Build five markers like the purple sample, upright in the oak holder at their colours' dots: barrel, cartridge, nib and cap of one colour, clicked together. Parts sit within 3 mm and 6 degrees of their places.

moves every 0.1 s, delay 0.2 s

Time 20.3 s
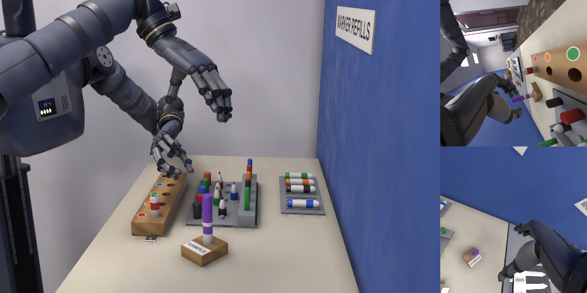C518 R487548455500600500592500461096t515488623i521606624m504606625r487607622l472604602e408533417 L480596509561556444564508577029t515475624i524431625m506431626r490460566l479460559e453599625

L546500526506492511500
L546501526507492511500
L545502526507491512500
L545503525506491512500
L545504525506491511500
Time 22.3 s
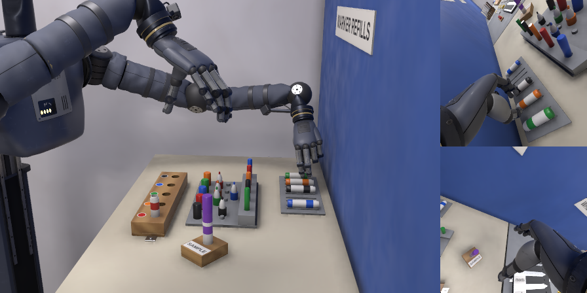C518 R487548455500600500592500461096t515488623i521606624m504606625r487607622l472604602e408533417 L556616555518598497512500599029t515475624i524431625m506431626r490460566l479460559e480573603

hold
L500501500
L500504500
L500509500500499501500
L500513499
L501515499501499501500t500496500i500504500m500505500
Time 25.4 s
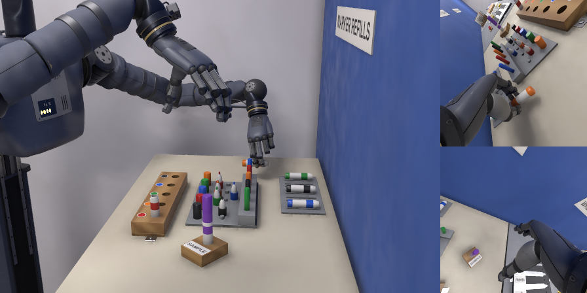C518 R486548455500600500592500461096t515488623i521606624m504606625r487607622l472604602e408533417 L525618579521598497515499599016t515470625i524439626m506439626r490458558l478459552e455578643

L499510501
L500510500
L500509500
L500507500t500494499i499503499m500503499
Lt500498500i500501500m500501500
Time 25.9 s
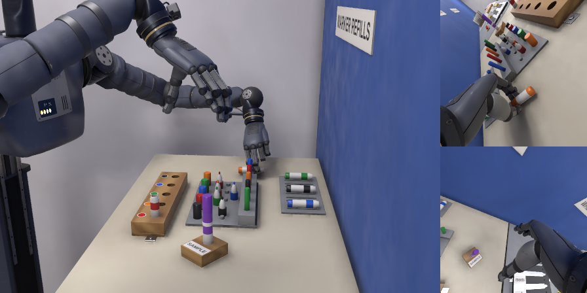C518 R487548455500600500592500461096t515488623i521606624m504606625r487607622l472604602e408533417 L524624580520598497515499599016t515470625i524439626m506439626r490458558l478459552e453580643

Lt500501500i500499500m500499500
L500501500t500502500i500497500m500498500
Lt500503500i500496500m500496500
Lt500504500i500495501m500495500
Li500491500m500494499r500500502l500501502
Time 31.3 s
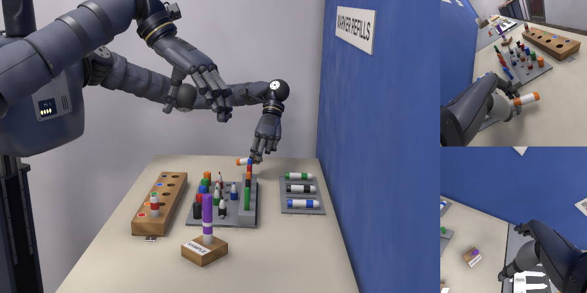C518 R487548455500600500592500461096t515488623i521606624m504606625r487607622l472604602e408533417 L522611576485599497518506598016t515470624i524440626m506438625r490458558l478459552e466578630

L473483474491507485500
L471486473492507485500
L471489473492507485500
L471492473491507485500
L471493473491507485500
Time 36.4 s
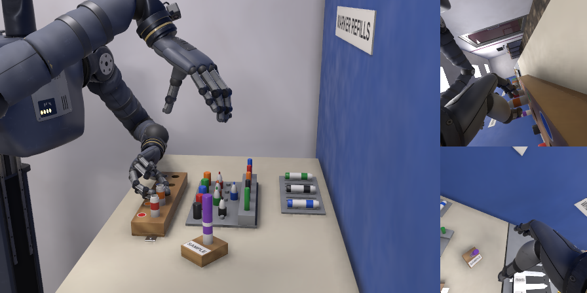C518 R487548455500600500592500461096t515488623i521606624m504606625r487607622l472604602e408533417 L459612511558539428575509565030t515476625i523431626m506431625r490460561l479461555e430606636

L500489500r500500502l500500503
L500481500r500500502
L501475500
L505476503502499502500e507501494
L512480507503497504500r500499501e509499495
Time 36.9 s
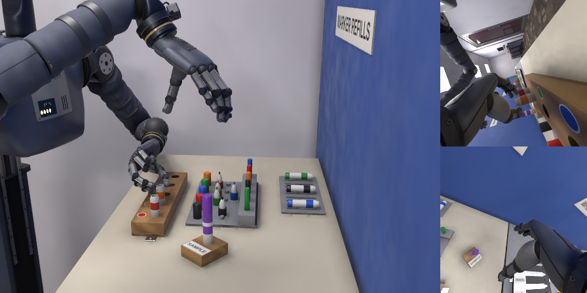C518 R487548455500600500592500461096t515488623i521606624m504606625r487607622l472604602e408533417 L459604511558539428575509565030t515476625i523431626m506431625r490461565l479461559e432606634

L523484513504495507500
L534487519505494509500
L541490522506493510500
L545493524507492510500
L546496525507491510500e516483506
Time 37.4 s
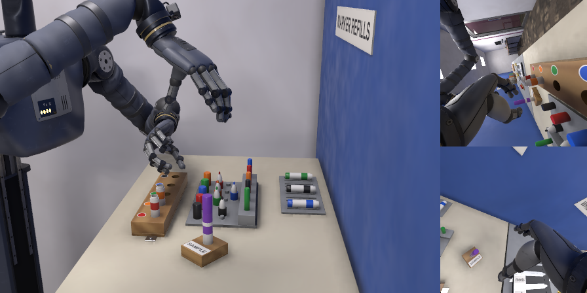C518 R487548455500600500592500461096t515488623i521606624m504606625r487607622l472604602e408533417 L473597519558552437568513572030t515475625i523431626m506431625r490460566l479461559e440600636

L545498525507491511500
L545499525507492511500
L546499525507492510500
L546501525507492510500
L546503524507492511500
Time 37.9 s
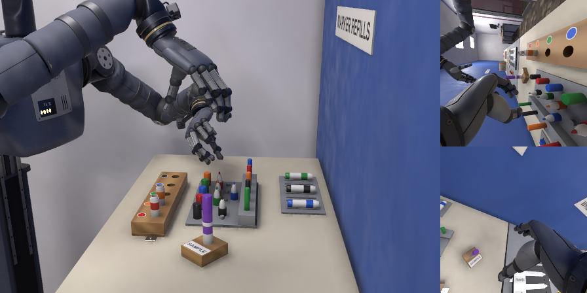C518 R487548455500600500592500461096t515488623i521606624m504606625r487607622l472604602e408533417 L498596534554571454553514584030t515475625i523431626m506431625r490460566l479461559e449591638

L546503524508492511500
L545504524508492510500
L545506524507492510500
L545507524507491511500
L545508524507491511500
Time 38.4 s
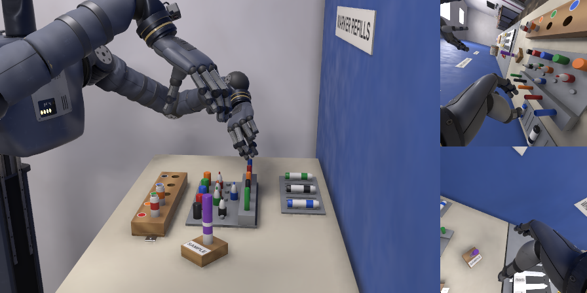C518 R487548455500600500592500461096t515488623i521606624m504606625r487607622l472604602e408533417 L523599547543586472537512592030t515475625i523431626m506431625r490460566l479461559e460585633

L546510524507492510500
L545512523508492510500
L544514523508492510500
L539517521507492509500
L533519517506493507500
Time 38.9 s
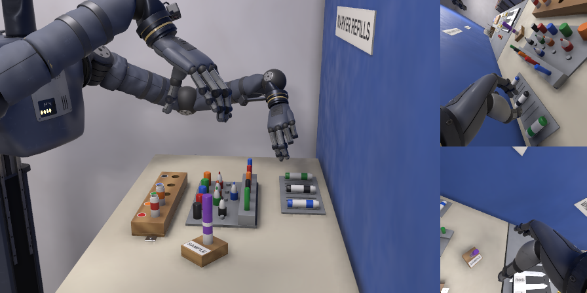C518 R487548455500600500592500461096t515488623i521606624m504606625r487607622l472604602e408533417 L546605561527596489521505598030t515475625i523431626m506431625r490460566l479461559e472578619

L524519512505495505500
L516518508503497503500
L508514505
L503509503501499500500
L500505501
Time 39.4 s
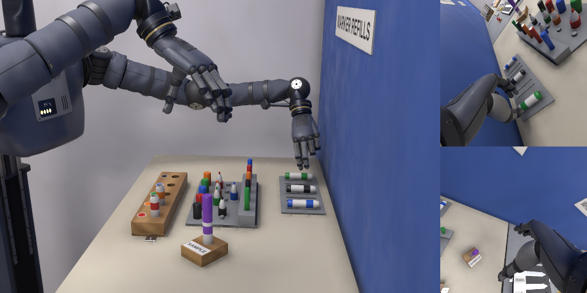C518 R487548455500600500592500461096t515488623i521606624m504606625r487607622l472604602e408533417 L558615567518598497513500599030t515475625i523431626m506431625r490460566l479461559e480571607

L500502500
hold
hold
L500504500
L500509500500499500500
L500514500
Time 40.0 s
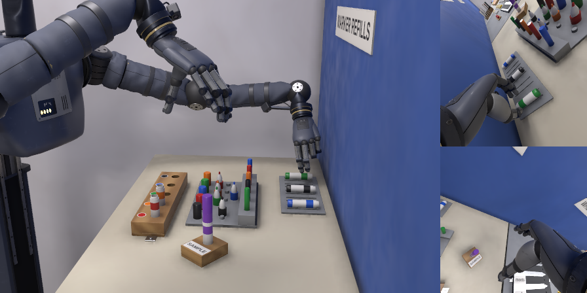C518 R487548455500600500592500461096t515488623i521606624m504606625r487607622l472604602e408533417 L558616567518598498513500599030t515475625i523431626m506431625r490460566l479461559e479572607

L500516499500498500500t500494500i500506500m500505500
L500512499i500507500
L500507500t500494500i500508500m500506500
L500503500t500494500i500508500m500506500
Lt500499499i500503499m500506499
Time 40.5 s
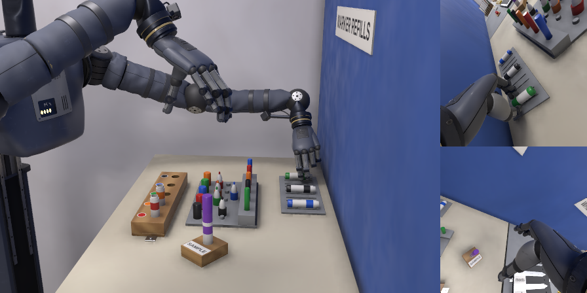C518 R487548455500600500592500461096t515488623i521606624m504606625r487607622l472604602e408533417 L558623567518598498510500599019t515470625i524437626m506436626r490460566l479461559e479574606

Lt500496498i500504498m500501499
Lt501490497i499505498m500501499r500500499l500499499
L500501500t501488498m500502499r500500497l501500497
Li499505499l501500497
Lt501491498r500500497l501499497
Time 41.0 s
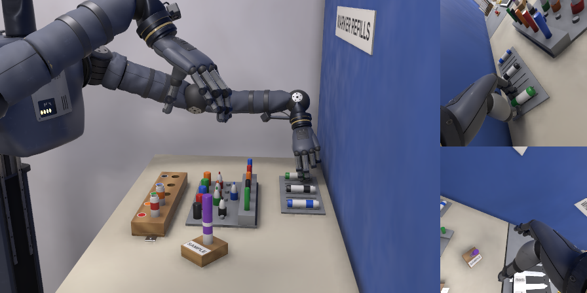C518 R487548455500600500592500461096t515488623i521606624m504606625r487607622l472604602e408533417 L558623567518598498510500599016t515470625i524439626m506438625r490460564l479461558e479574606

Li499506498r500500497l500500498
L500500500r500500497l500500498
L500496500r500500497l500500498
L499491501
L495487502
L488486505r500499499l500499499
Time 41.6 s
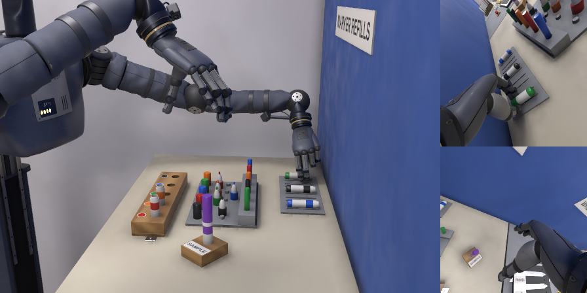C518 R487548455500600500592500461096t515488623i521606624m504606625r487607622l472604602e408533417 L558622567518598498511500599016t514470625i524439626m507438625r490460559l479460554e479574607

L476488510499501500500
L465491514499502499500
L457496517500502499500t502491498r499499499l500499499
L454499517500502499500e467506548
L457502516499502499500
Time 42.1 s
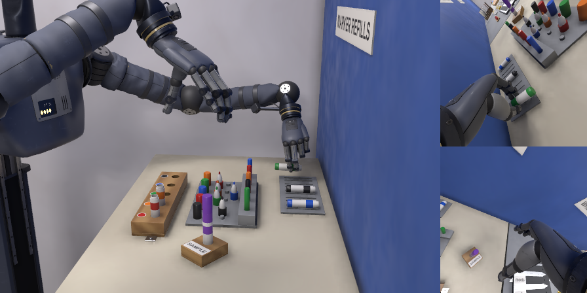C518 R487548455500600500592500461096t515488623i521606624m504606625r487607622l472604602e408533417 L546616572520598498512500599016t514470625i524439626m507438625r490459558l478459553e468580625

L463505514499502500500
L471508511500502500500
L479509508
L488509504
L495508502
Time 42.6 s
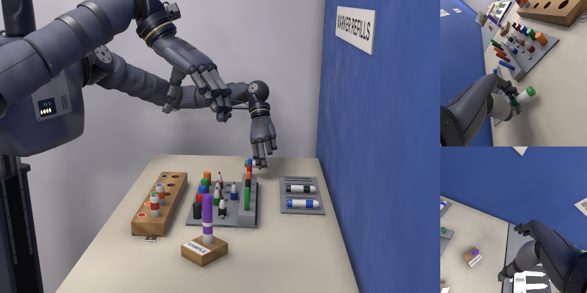C518 R486548455500600500592500461096t515488623i521606624m504606625r487607622l472604602e408533417 L526619579521598497516500599016t515470625i524439626m507438625r490458557l478459552e454580642

L498508501
L499509500
L500509500500501500500
L500508500t501493498i500504499r500499500
Lt500498500i500501500m500501500r500499500
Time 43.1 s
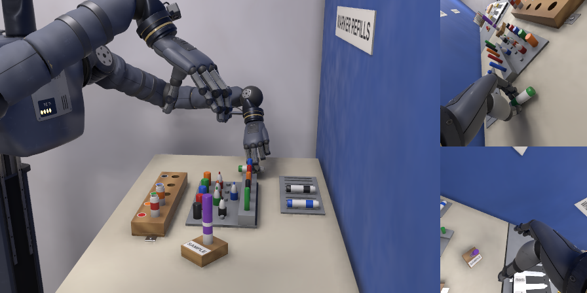C518 R487548455500600500592500461096t515488623i521606624m504606625r487607622l472604602e408533417 L524623580521598497516500599016t515470625i524439626m507438625r490458557l478459552e453581643

Lt500501500i500499500m500499500r500501500
Lt500502500i500497500m500497500r500501500
Lt500503500i500496500m500496500
Lt500504500i500495500m500495500
Lt501504499i500491500m500496500r500500502l500500502
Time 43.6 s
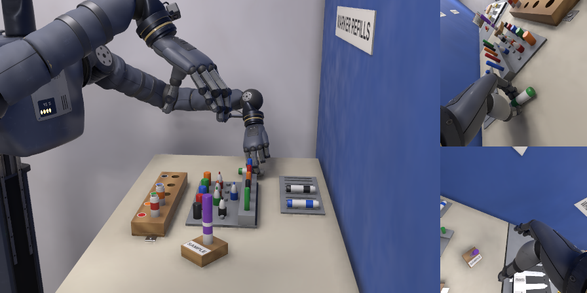C518 R486548455500600500592500461096t515488623i521606624m504606625r487607622l472604602e408533417 L524625580521598497516500599020t514472625i524438625m507436626r490459557l478459552e453581643

Lt501502499i500491500r500499504l500500503
Li500492500r500501505l501502505
Lt500499500r500500504l501502504
Li500498500l500500502
Lr500500502l500500502
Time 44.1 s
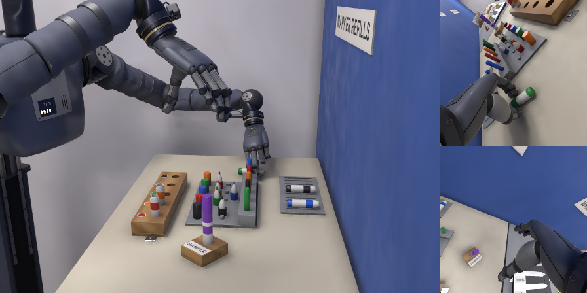C518 R487548455500600500592500461096t515488623i521606624m504606625r487607622l472604602e408533417 L524625580521598497516500599031t515476624i524429625m507431626r490459562l478460556e453581643

Li500500501r500500502
L501500500500500502500i500501501l501501502
L501500500501500505500r500501501
L503499500501500509500i500502500r500501501
L504499500502500513500
L504498499503500516500i500502500
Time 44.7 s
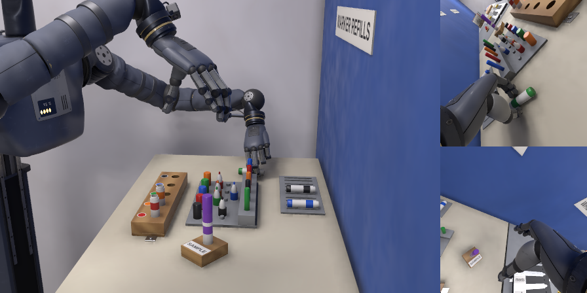C518 R486548455500600500592500461096t515488623i521606624m504606625r487607622l472604602e408533417 L524625580516599497517500599030t515475624i524429626m507431626r490460566l479461560e456582640

L503498499503500516500
L503498499503500516500
L504498499503500516500
L504498499502500514500
L503499499502500512500
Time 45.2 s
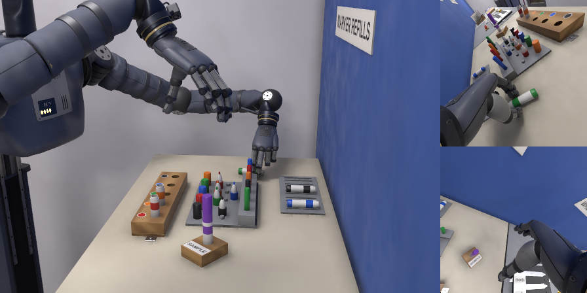C518 R487548455500600500592500461096t515488623i521606624m504606625r487607622l472604602e408533417 L525624580487599502516500599029t515475624i524431626m507431626r490460566l479461560e467580627

L501499500502500509500
L501499500501500506500
hold
hold
hold
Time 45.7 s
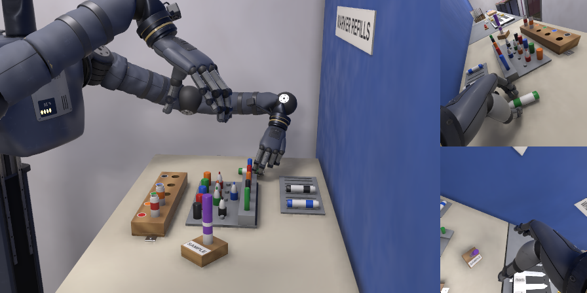C518 R487548455500600500592500461096t515488623i521606624m504606625r487607622l472604602e408533417 L526623580469595504516501599029t515475624i524431626m507431626r490460566l479461560e472578619

L499503500501502499500
L499505500501503499500t500496500i500506500m500505500
Lt500495500i500507500m500506500
L500501500500501500500t500495500i500507500m500506500
Lt500496500i500507500m500506500
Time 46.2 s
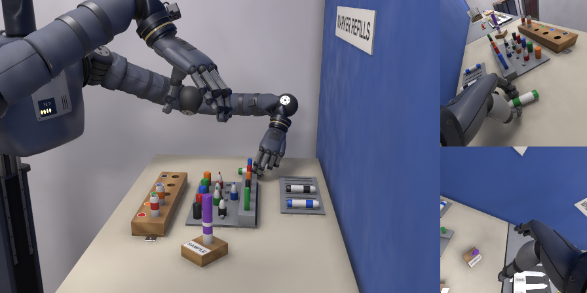C518 R487548455500600500592500461096t515488623i521606624m504606625r487607622l472604602e408533417 L525624580470595506519500598022t515472624i524436626m507435626r490460566l479461560e472578618

Lt500501500m500506500
Lt500497499i500503499m499501499
Lt501491497i499503498m499501498r500500498l500500498
Lr500500497
Lt501491498i499504499m500503499r500500497l501500497
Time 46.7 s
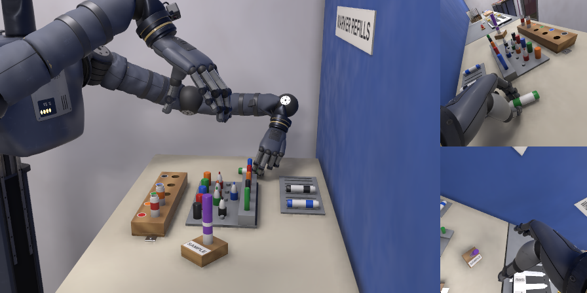C518 R486548455500600500592500461096t515488623i521606624m504606625r487607622l472604602e408533417 L525625580470595506520500598017t515471624i524440626m506439625r490460566l479461559e473578618

Li499505499r500500497
Lr500500497l501499497
Lr500500497
L500500500t500495499i500504499m500502500l500500498
Lr500499499l500499499
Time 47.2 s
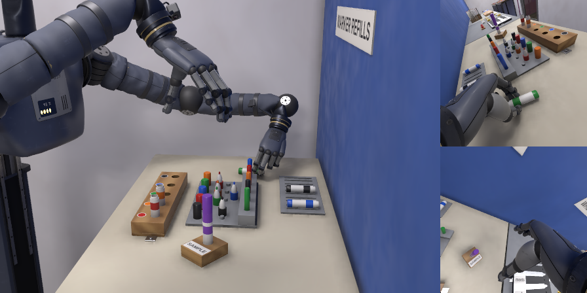C518 R486548455500600500592500461096t515488623i521606624m504606625r487607622l472604602e408533417 L525625580470595506520500598016t515470624i523439626m506439625r490460561l479460555e473578618

Lt500494499
L500500500
L500495500
L499489500500500499500
L497482498498502496500
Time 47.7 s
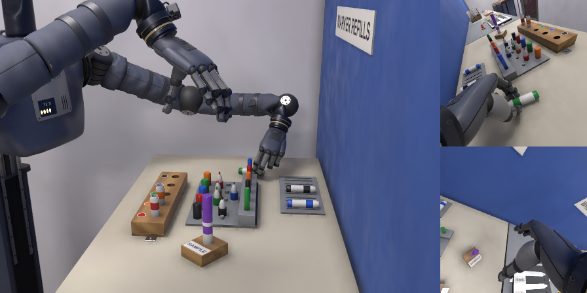C518 R487548455500600500592500461096t515488623i521606624m504606625r487607622l472604602e408533417 L525624580470595506520500598017t515471624i524440626m506438626r490459560l479459554e473578618

L493478496495504493500
L487476492492506489500
L481475488491507487500
L476476484490507487500e481502527
L474479482490508487500t501493498i499504498m500503498
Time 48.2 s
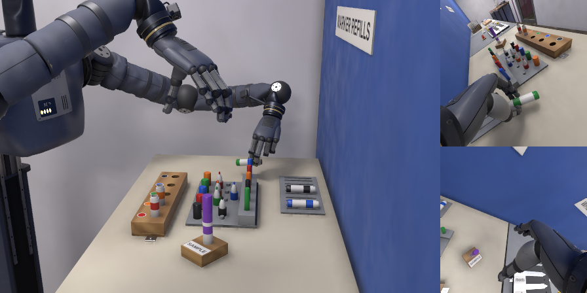C518 R487548455500600500592500461096t515488623i521606624m504606625r487607622l472604602e408533417 L521613576486599498528505596017t515471624i524440626m506438626r490459560l479459554e467579628

L473482481490508486500t501492498i499505498r500499499
L473484480489508486500l500500499
L473486480490508487500r500499498
L472488480490507487500
L472489479490507486500t501493499i499504499m500503500
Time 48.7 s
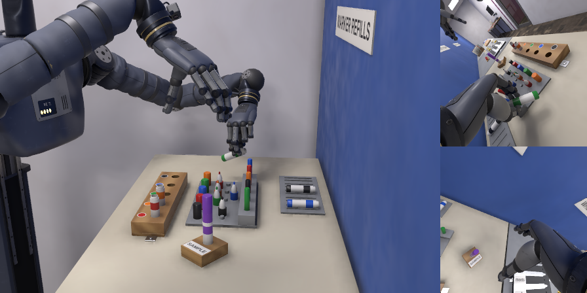C518 R487548455500600500592500461096t515488623i521606624m504606625r487607622l472604602e408533417 L507603565510598480544513589016t515471624i524440626m507439625r490458558l479459553e457580640

L472490479490508486500t501494499m500502500r499500500
L471491479490508487500r499500501
L471493479490508487500t502493498r500500501l500500501
L472494479489508486500m499503499
L472495479489508486500t501492498
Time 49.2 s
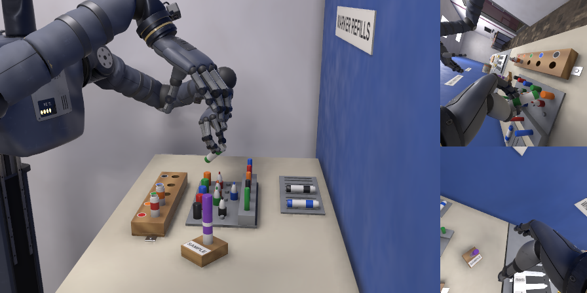C518 R487548455500600500592500461096t515488623i521606624m504606625r487607622l472604602e408533417 L493597553530587460560515579017t515471625i524440626m507438626r490458558l478459553e447583646

L471496478490508486500r500500499l500500499
L472497478490508486500t500494499m500502499r499500500
L472499478490508487500l501500500e485514499
L472501478490507487500m500503499r500500501
L471503478490507486500
